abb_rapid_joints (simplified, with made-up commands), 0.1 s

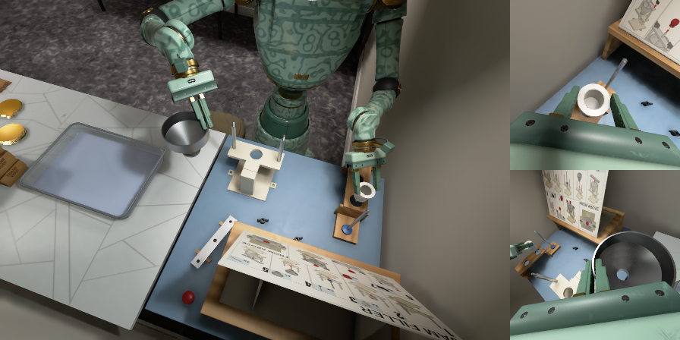R joints 54 64 -32 109 95 -73 -155, 569 -315 368, 67 37 -64, 48 -88 0, 5. L joints 40 15 -38 90 21 -91 -103, 633 175 170, 74 18 -65, 22 -97 -1, 56. Torso joints 350. Base. Camera 1012 -210 875, -52 4 -85, -1 100 5
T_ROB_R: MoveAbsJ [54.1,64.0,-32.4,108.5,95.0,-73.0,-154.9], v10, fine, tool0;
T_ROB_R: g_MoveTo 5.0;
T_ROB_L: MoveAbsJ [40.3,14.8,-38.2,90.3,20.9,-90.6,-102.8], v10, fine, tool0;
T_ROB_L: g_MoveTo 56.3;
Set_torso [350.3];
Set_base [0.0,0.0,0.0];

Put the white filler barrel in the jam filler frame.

T_ROB_R: MoveAbsJ [54.1,64.1,-32.4,108.7,94.8,-73.0,-154.8], v10, fine, tool0;
T_ROB_R: g_MoveTo 0.2;
T_ROB_L: MoveAbsJ [45.0,13.5,-37.1,91.3,27.2,-94.1,-107.5], v300, fine, tool0;
T_ROB_L: g_MoveTo 46.3;
Set_base [-0.1,0.1,0.0];
